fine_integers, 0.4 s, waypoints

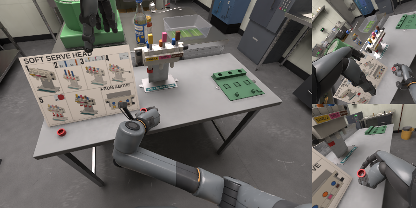R 507 50 53, 67 34 -66, 37 -92 -10, 12, tips 15 26 123, 25 65 124, 6 44 70, -13 40 62. L 484 135 392, -4 6 -100, -98 19 5, 96, tips 17 13 122, 29 -106 123, 6 -107 125, -18 -107 121. Base. Head 0 50. Camera 127 0 553, 65 0 -76, 0 -100 0
50651,5003,5314,-26155,-4483,-11519,1166,1522,2637,12314,2519,6544,12443,560,4361,6952,-1321,4026,6162,48366,13512,39222,-19933,24202,1144,9600,1687,1265,12195,2906,-10599,12348,560,-10691,12459,-1799,-10702,12099,0,0,0,-10,8645

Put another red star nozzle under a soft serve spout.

57555,-536,8953,-26440,-3602,-11950,0,1830,3593,12101,2417,5621,12144,560,4365,6523,-1323,4078,5820,48381,13484,39205,-19934,24203,1155,9600,1684,1264,12196,2906,-10599,12349,560,-10691,12459,-1799,-10702,12099,-2,0,-4,-12,8645
